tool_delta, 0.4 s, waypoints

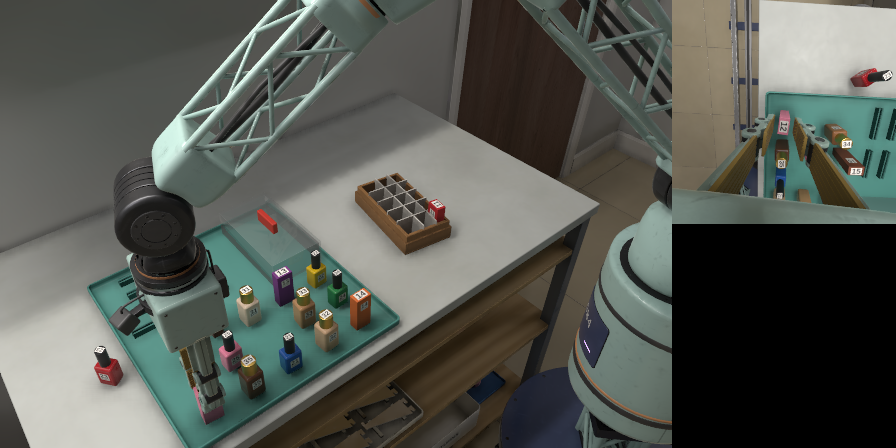R -210 741 518, 0 100 0, -54 0 84, 38. Base. Camera 827, -1 64 77, 100 2 0

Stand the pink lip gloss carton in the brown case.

R500500501500500500478 B500500500
